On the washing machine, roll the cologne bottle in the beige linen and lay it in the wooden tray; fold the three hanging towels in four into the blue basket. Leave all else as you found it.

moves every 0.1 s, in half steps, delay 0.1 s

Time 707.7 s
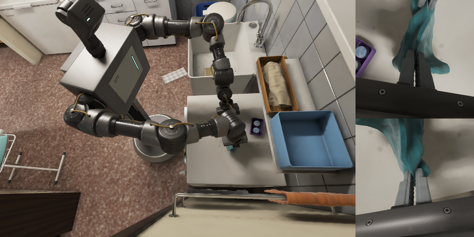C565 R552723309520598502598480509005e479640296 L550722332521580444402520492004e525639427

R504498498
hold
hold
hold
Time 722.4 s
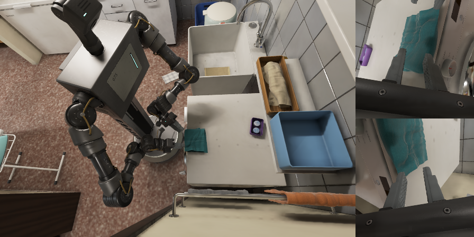C565 R479740312581559505558419503028e411690247 L478739336569548446441581497029e493698409

R500450500e500452500 L500450500e500452500
R500454500e500454500 L500454500e502452499
R500458500e500456500 L500458500e501452497
R500468500e501456502 L500468500e501450493
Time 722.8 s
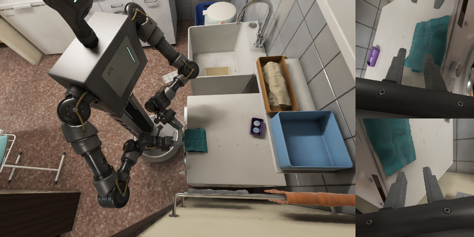C565 R479729312581559505558419503028e411681247 L478729336569548446441581497029e493689410

R501484502 L500484500
R501496502
hold
hold
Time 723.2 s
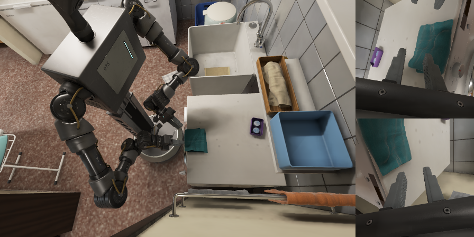C565 R479726312581559505558419503028e411676247 L478725336569548446442581497029e494683408

hold
hold
B500500497
B500500488
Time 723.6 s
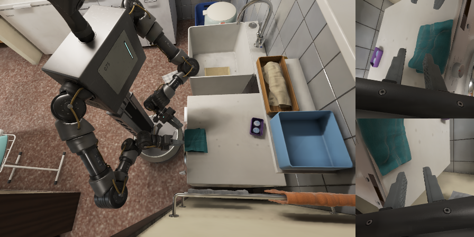C565 R479725312581559505558419503028e411676247 L478725336569548446441581497029e493683409

B500500475
R497500499 B500500462
R496500497 B500500451
L496498497 B500500442
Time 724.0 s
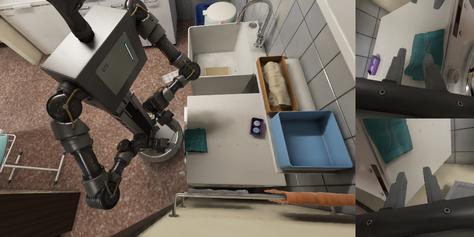C565 R473725306581559498559419499028e402676246 L474725329565548441441581502029e495683402

B500500434
B500500427
R497498499 B500500422
B500500420
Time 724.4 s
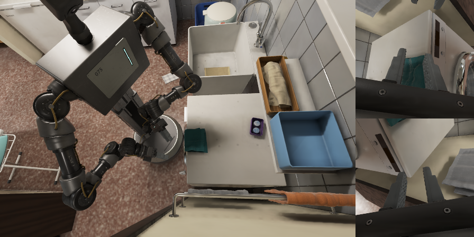C565 R456725291579559482557419487028e376676247 L461725314552548429443581513029e496683383

B500500419
R500500500 B500500422
L500500500 B500500425
B500500431
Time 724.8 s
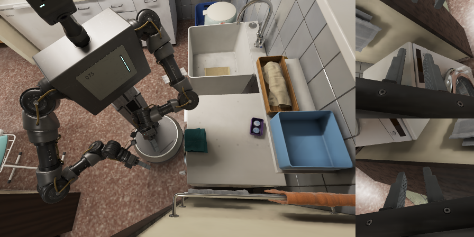C565 R431725279573559465553419474028e343675255 L442725301534548419447581526029e492683359

B500500439
B500500448
B500500458
B500500470
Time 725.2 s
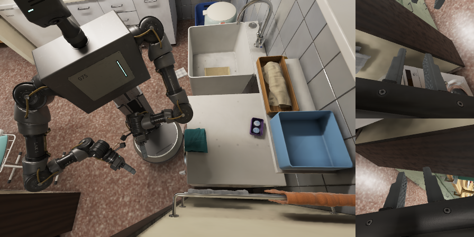C565 R412725274566558453547419466028e320675266 L427725293520548415453581534029e485683342

R504500502 L504500502 B500500483
R506500501
hold
hold
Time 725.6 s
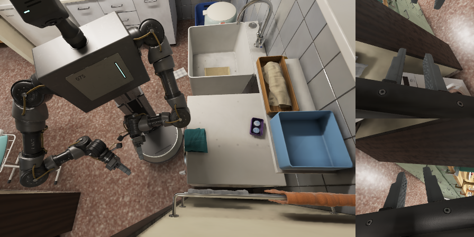C565 R408725273564558450546419464028e313676271 L423725292516548414454581537029e482683336

hold
hold
E501500
E514500
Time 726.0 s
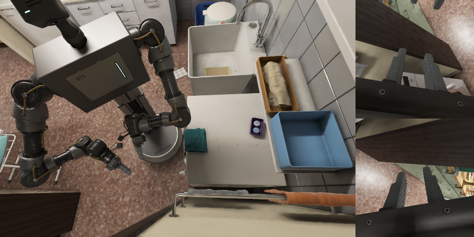C565 R408725273564558450546419464028e314676270 L423725292516548414454581536029e483683336

E541499
E575498
E604497
E617497
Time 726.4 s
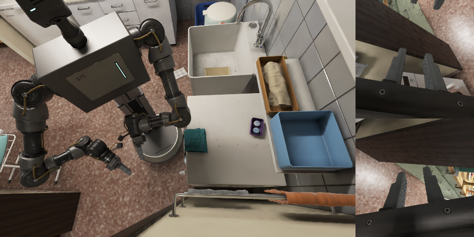C565 R408725273564559450546419464028e314676270 L423725292516548414454581536029e483683336

E611497
E585498
hold
hold
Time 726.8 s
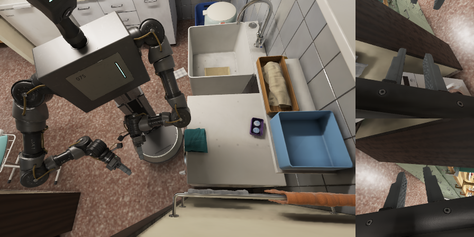C565 R408725273564559450546419464028e314676270 L423725292516548414454581536029e483683336

hold
hold
hold
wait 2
L503500501500496504500
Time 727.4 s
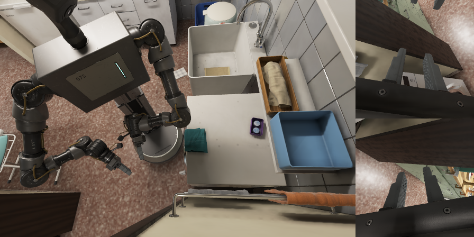C565 R408725273564559450546419464028e314676270 L423725292516548414454581536029e483683336

L504500500502492508503
L509500500503486514500
L511500499502482517506
L513500500503480519500
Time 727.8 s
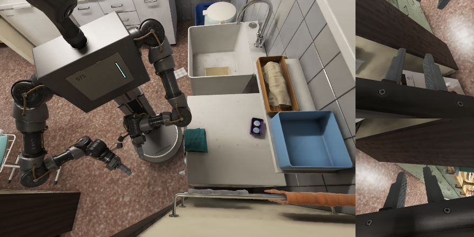C565 R408725273564559450546419464028e314676270 L424725292519550416447577534035e483684338

L513500500503478519503
L515500499503478521500
L515502499502476521503
L520502499502476521500
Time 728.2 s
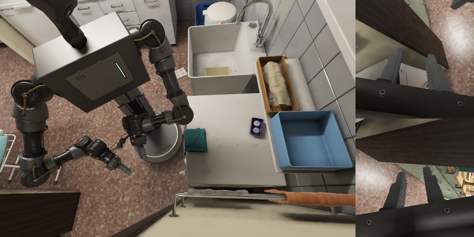C565 R408725273564559450546419464028e314676270 L427725292524555420432569527041e484688342

L522502500502474521503
L525502501503474523500
L527504500503472523504
L528506502503472523500
